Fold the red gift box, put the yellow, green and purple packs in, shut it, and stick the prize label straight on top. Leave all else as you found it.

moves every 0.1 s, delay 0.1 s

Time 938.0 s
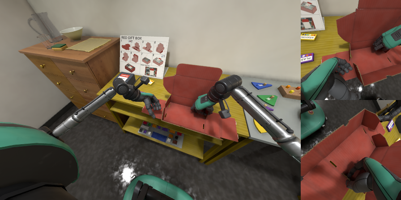C547 R564614329552585505419548534025t516540624i521555623m503605624r488607622l472604602e591576247 L497604328542577452463466413064t515492625i521414625m504413625r487413621l472411609e400579281

hold
hold
hold
L493504495500493498500
L486507488501486495500
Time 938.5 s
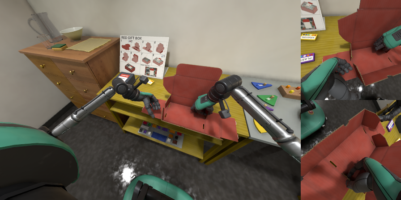C547 R564614329552585505419548534025t516540624i521555623m503605624r488607622l472604602e591576247 L496604328542577452463466413064t515492625i521414625m504413625r487413621l472411609e400579281

L481510484501482493500
L482509484501482492500
L483509485501482493500
L485509485501482493500
L487511487501482493500
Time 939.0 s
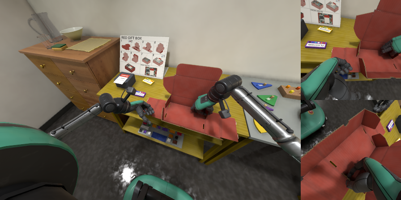C547 R564614329552585505419548534025t516540624i521555623m503605624r488607622l472604602e591576247 L490607322560573467483471406064t515492625i521414625m504413625r487413621l472411609e388576261

L490513489500482493500
L494516492499483492500
L498518494498484490500
L501521496497484490500
L504522498497484490500
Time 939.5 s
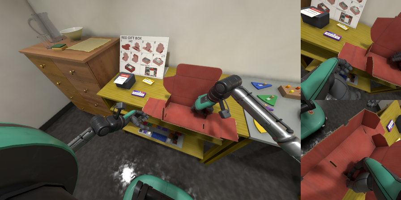C547 R564614329552585505419548534025t516540624i521555623m503605624r488607622l472604602e591576247 L485613317578562491511472405064t515492625i521414625m504413625r487413621l472411609e392581235

L506522499497484490500
L506522500498483489500
L506522500498483489500
L507521500497484490500
L510515505495486490500e530509484
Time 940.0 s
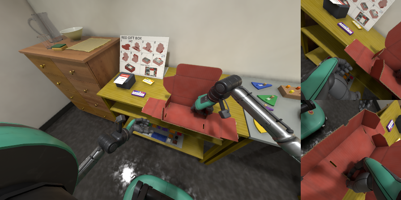C547 R564614329552585505419548534025t516540624i521555623m503605624r488607622l472604602e591576247 L487622317587548511530465411064t515492625i521414625m504413625r487413621l472411609e408587216

L513509511495488490500e522511498
L515504518496493493500e513514512
L517501521497497497500e508515521
L517499522e503514527
L516498520500500501500e501512526
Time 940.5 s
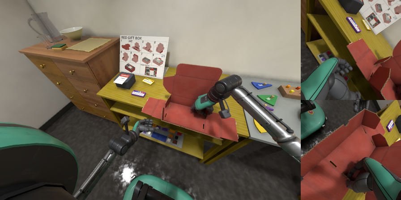C547 R564614329552585505419548534025t516540624i521555623m503605624r488607622l472604602e591576247 L493627322590535525540454421064t515492625i521414625m504413625r487413621l472411609e419593216

L510494513501501502500e498507518
L504490507503503504500
L500488502506506508500
L499489501509509512500i500499500
L499489501510509514500
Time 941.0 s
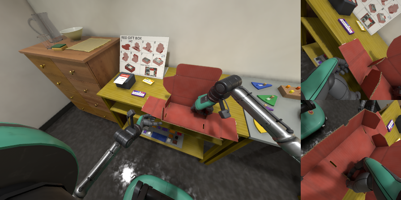C547 R564614329552585505419548534025t516540624i521555623m503605624r488607622l472604602e591576247 L497623327589539524540460418064t515492625i521414625m504413625r487413621l472411609e417596224

L500490502511509514500
L500489502512508513500i501499500
Rt494506498m501502502 L500489501513508513500
Rt494505497m502500502 L500489500513507513500
Rt494505497 L501491500513505514500
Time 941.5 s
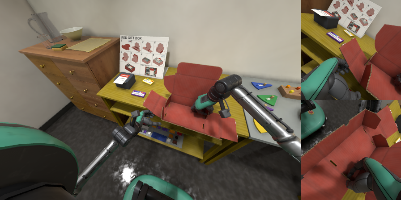C547 R564614329552585505419548534026t515539624i521555623m503606624r488607622l472604602e591576247 L496619327582553520534482408064t515492625i520414625m504413625r487413621l472411609e412594228

Rm503502501 L502492499513501514500e507501492
Rt496513496m503504501 L504492498514498514500
Rt498519494m503507500 L506493498514496513500i501500500
L506493498514496513500
L507494498514496513500e522502483
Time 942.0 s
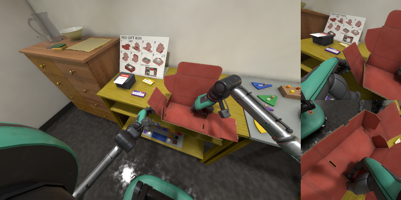C547 R564614330552585506419547534027t513536624i521552622m504603626r488607622l472604602e591576247 L497614326567567533532515406064t515492625i521413625m504413625r487413621l472411609e417595223

Rt499515495m499504499 L509494498514495514500i501500500e516502490
Rt500518494m499506498 L511495497514495513500e515503494
R505512500t500521493m499508498 L513495496514494513500e514503496
Rt500524492m501508499 L515495495513496513500e510504503
Rt500524491m502506500 L517492496512498513500e502505512
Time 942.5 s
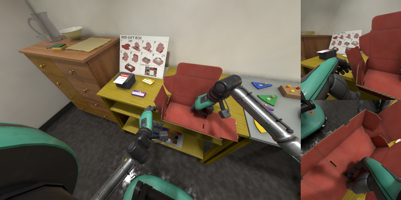C547 R564614329552585505419548533026t515538624i521553623m503604624r488607622l472604602e591576247 L500611325547569555533544416064t515492625i521413625m504413625r487413621l472411609e426596217

Rt500524491m504504501 L515490499510504511500e490506521
L513487503507510509500e483504525
L510486509502516507500
L508486514499518505500
L506488516498519504500
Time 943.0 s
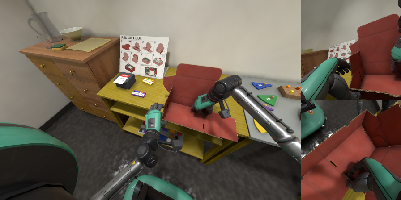C547 R564614329552585505419548534025t516540624i521556624m503605625r488607622l472604602e591576247 L506606325540568561516560422064t515493625i521414625m504413625r487413621l472411609e422599227

L507490516497519504500
L509493511499517507500i501498500
L511496506500515510500
L514500501500513513500t500497500i501497500
L517501499498511515500
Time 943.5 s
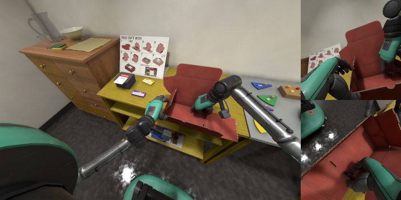C547 R564614329552585505419548534025t516540624i521556624m503604625r488607622l472604602e591576247 L510601330549575546485558420066t515495625i521414625m504413625r487413621l472411609e409596248

L517503499495508517500
L515504500492506518500t502497500
L513506501490504518500t503497500
L512507501490503518500i501501500
L510508501489503517500t503498500
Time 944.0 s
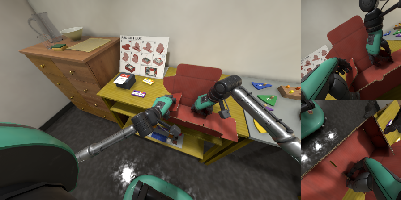C547 R564614330552585506419547534025t516540624i521556624m503605625r488607622l472604602e591576247 L516602329531589533460544419065t514493624i521412625m504413625r487413621l472411609e413595268

L508508501489503516500
L503507500492508511500i501501500
L498507499496514506500t499501500i501502500
L493507499499518502500i500501500
L492506499500519500500i499500500
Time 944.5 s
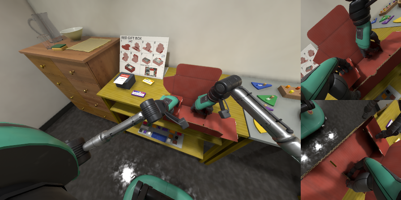C547 R564614330552585506419547534025t516541624i521556624m503605625r488607622l472604602e591576247 L517605327513597518443523421064t516491624i522413625m504412625r487413621l472411609e420594278

L492505499500519499500t499501500i499500500
L492505500500519499500m501504500
L493505501499520499500m501505500
L493505503499520499500
L495505505500519499500m500505500
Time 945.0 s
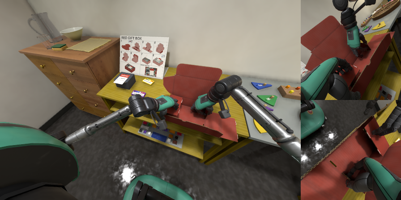C547 R564614330552585506419547534025t516541624i521556624m503605625r488607622l472604602e591576247 L514606326519597515422524442065t515492624i521413625m504411625r487413621l472411609e406584281

L496504506500519499500m500505500
L497504507499519499500m500505500
L497504508499519499500
L498504508500519499500
L499504508500518499500
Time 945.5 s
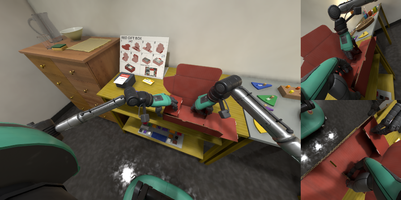C547 R564614330552585506419547534025t516541624i521556624m503605625r488607622l472604602e591576247 L512606328525596507407526475064t515493624i521413625m504414625r487413621l472411609e400575287

L500503506500512499500
Lm500501500
hold
Lm500499501
hold
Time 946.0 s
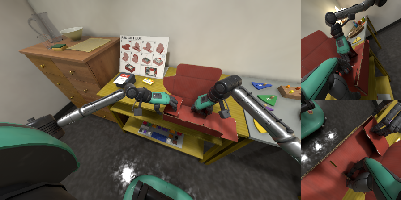C547 R564614330552585506419547534025t516541624i521556624m503605625r488607622l472604602e591576247 L512606329528596503404529493063t515493624i521413625m504416625r487413621l472411609e401573289

L502504504499503501500t500495500i500506500m500505500r500505500l500506500
L504506507499510501500m500505500
L506507511499515501500t500495500i500506500m500505500r500505500l500505500
L506507512500517501500t500496500i500505500m500505500r500505500l500505500
L505506512500517501500t500496500i500505500m500505500r500505500l500505500
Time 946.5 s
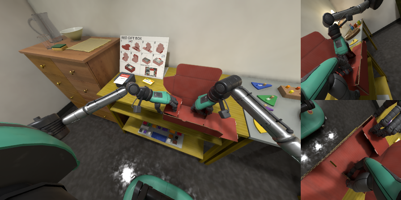C547 R564614330552585506419547534025t516541624i521556624m503605625r488607622l472604602e591576247 L513607331528596499404528504053t515488624i521419625m504420625r487417621l473417609e405575292

L505506512499517501500t500496500i500505500m500499500r500505500l500505500
L505507513499518501500t500496500i500505500r500505500l500505500
L505507513500518501500t500496500i500505500r500505500l500505500
L505506511501514504500t500496500i500499500r500505500l500505500
L504506507503507508500t500496500i499502500m500501500l500501500
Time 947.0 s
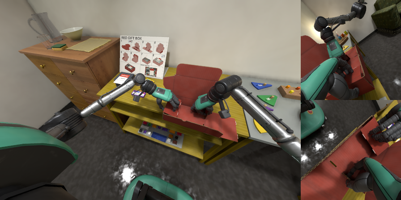C547 R564614330552585506419547534025t516541624i521556624m503605625r488607622l472604602e591576247 L515609335527596491409528530045t515483624i521425625m504421625r487424621l472425609e418577299

L504506504505501512500t499494499i499504499m500502500
L504507503506499514500t499494499i499506499m500503500
L504508503507499515500l500501500
L504508503507500514500t498495499m500502500
L503507503507500515500t498495499
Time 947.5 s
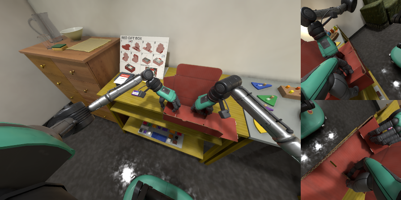C547 R564614330552585506419547534025t516541624i521556624m503605625r488607622l472604602e591576247 L515611337507600497409508541038t517479624i521428625m504423625r488428621l472427609e424574304

L503507503507499515500t498495499i500502500m500501500l500501500
L503507502507499516500t498494499i500502500m500502500r500501500l500501500
L503507502507499516500t498493499i500503500
L503507502507500516500t498492499m500502500l500501500
L502507502508500516500t498490499i499502501m500502500r500501500l500502500
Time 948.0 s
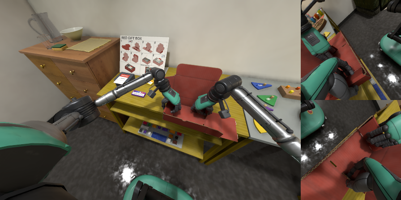C547 R564614330552585506419547534025t516541624i521556624m503605625r488607622l472604602e591576247 L515613338481598508411479540032t516476623i522433624m504426625r488429621l472428609e431570309

L502506502506499513500t498489498i499502500m500503499
L502504502503499507500t498488498i500503500m500503500r500501500l500502500
Lt499487497i500503500m500504500r500501500l500503500
Lt499486497i500504500m500503500r500502500
Lt499485496i500506499m500503499
